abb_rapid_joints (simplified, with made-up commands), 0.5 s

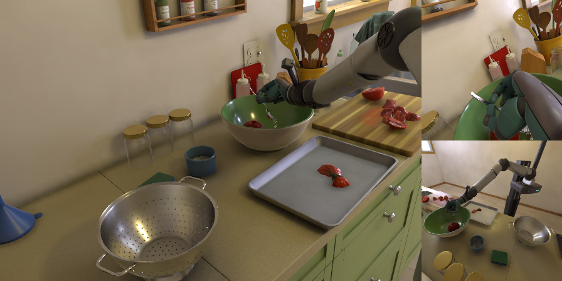R joints 87 76 14 48 116 23 -75, 301 -796 175, 83 -30 -47, -25 -96 16, 0, tips 18 36 106, 19 52 108, 6 44 67, -10 42 59, -22 41 54. Torso joints 848. Camera 351 234 567, 9 -88 -46, -100 -6 -8
MoveAbsJ [87.4,76.3,13.7,47.9,115.9,23.1,-75.1], v10, fine, tool0;
g_MoveTo 0.0;
Set_thumb [18.0,36.0,106.0];
Set_index [19.0,52.5,108.1];
Set_middle [6.4,43.6,66.6];
Set_ring [-10.0,41.8,59.5];
Set_little [-21.9,40.6,54.1];
Set_torso [848.4];

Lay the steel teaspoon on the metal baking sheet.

MoveAbsJ [91.4,80.7,17.7,45.3,114.7,32.1,-65.9], v40, fine, tool0;
g_MoveTo 0.3;
Set_thumb [18.2,39.8,104.2];
Set_index [19.6,48.2,105.1];
Set_middle [6.4,43.6,66.7];
Set_little [-21.6,40.6,54.2];
